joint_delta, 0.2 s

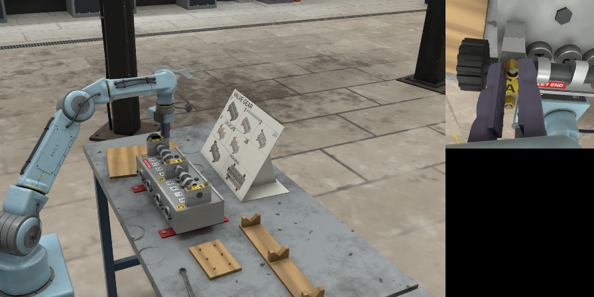R joints -44 44 -41 58 -6 105 138, 610 267 186, -1 0 -100, 33 -94 0, 12. Torso joints 439. Base. Camera 83 -1295 922, 39 81 -43, 90 -43 1

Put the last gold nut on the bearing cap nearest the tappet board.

R501499500500498500497515 B500500500
